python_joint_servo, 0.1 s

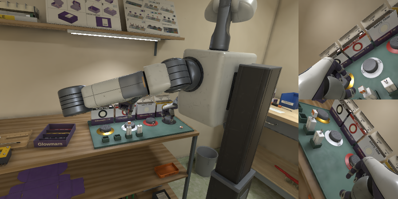R joints -3 23 -32 137 0 -89 27, 375 -119 102, 1 -4 -100, 98 22 0, 17, tips 15 24 125, 15 69 126, 6 44 74, -10 40 66, -21 39 59. L joints 61 52 -86 131 21 -72 76, 469 128 160, 13 -3 -99, -97 20 -14, 7, tips 15 -31 124, 16 -62 125, 6 -43 74, -10 -40 66, -22 -39 59. Torso joints 790. Camera -304 657 564, 71 -63 -31, -65 -76 7
right.servo_j([-0.053, 0.408, -0.563, 2.396, -0.005, -1.546, 0.474])
right.gripper.move(0.017)
right.move_thumb(0.015, 0.024, 0.125)
right.move_index(0.015, 0.069, 0.126)
right.move_middle(0.006, 0.044, 0.074)
right.move_ring(-0.010, 0.040, 0.066)
right.move_little(-0.021, 0.039, 0.059)
left.servo_j([1.068, 0.905, -1.507, 2.288, 0.367, -1.259, 1.321])
left.gripper.move(0.007)
left.move_thumb(0.015, -0.031, 0.124)
left.move_index(0.016, -0.062, 0.125)
left.move_middle(0.006, -0.043, 0.074)
left.move_ring(-0.010, -0.040, 0.066)
left.move_little(-0.022, -0.039, 0.059)
torso.move(0.790)

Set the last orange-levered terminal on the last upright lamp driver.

right.servo_j([-0.160, 0.388, -0.460, 2.426, -0.086, -1.547, 0.649])
right.gripper.move(0.018)
left.servo_j([1.068, 0.903, -1.507, 2.285, 0.367, -1.259, 1.320])
left.move_middle(0.006, -0.044, 0.073)
left.move_little(-0.021, -0.039, 0.059)
